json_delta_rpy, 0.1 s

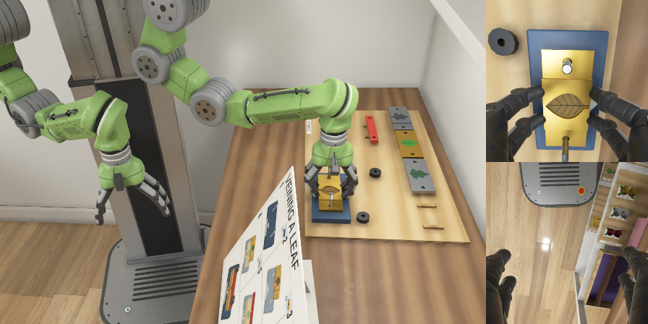R 316 38 92, 0 0 -100, 0 100 0, 126, tips 18 -74 147, 18 74 147, -18 74 147, -18 -74 147. L 279 506 42, 0 0 -100, -24 -97 0, 50, tips 18 32 146, 18 -33 146, -18 -33 146, -18 32 146. Base. Camera 1057 242 755, -79 6 -61, 12 99 -7

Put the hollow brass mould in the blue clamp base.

{"left": {"position": {"x": 0.3, "y": 0.2, "z": -2.0}, "grip": 0.27, "thumb": {"thumb_x": 0.0, "thumb_y": 10.1, "thumb_z": 4.0}, "index": {"index_x": 0.0, "index_y": -13.6, "index_z": 7.6}, "middle": {"middle_x": 0.0, "middle_y": -13.6, "middle_z": 7.6}, "ring": {"ring_x": 0.0, "ring_y": 13.7, "ring_z": 7.5}}}
